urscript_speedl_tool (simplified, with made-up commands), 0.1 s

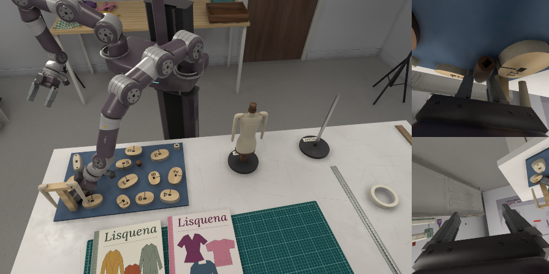R -756 788 949, -33 58 -75, 92 1 -39, 94. L -512 945 562, -63 74 -22, 32 0 -95, 31. Base. Camera 975, 1 73 68, 100 -1 0

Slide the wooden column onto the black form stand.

right: speedl(in_tool([0.000, 0.000, 0.000, 0.00, 0.00, 0.00]), a=5)
right: rq_move(0)
left: speedl(in_tool([0.000, 0.000, 0.000, 0.01, 0.02, 0.00]), a=5)
left: rq_move(186)
set_base([0.000, 0.000, 0.00])
